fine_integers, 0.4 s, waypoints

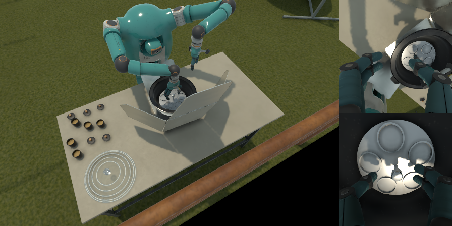R 447 54 138, 2 -1 -100, 25 -97 2, 73, tips 0 -45 146, 12 44 147, -12 44 147. L 386 213 322, 0 0 -100, 82 -58 0, 51, tips 0 35 146, 12 -33 147, -12 -34 147. Base. Camera 1190 -216 1185, -50 16 -85, 31 95 0
44654,5442,13776,31009,3986,292,7251,0,-4546,14556,1152,4437,14679,-1151,4393,14672,38628,21286,32247,27893,14444,44,5123,0,3487,14556,1152,-3336,14689,-1152,-3356,14683,0,0,0

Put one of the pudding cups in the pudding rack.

44391,4374,18598,30973,3702,225,7303,0,-4579,14556,1151,4476,14680,-1151,4433,14673,38626,21283,32250,27893,14444,45,5166,0,3456,14578,1151,-3369,14693,-1151,-3389,14688,3,-2,0
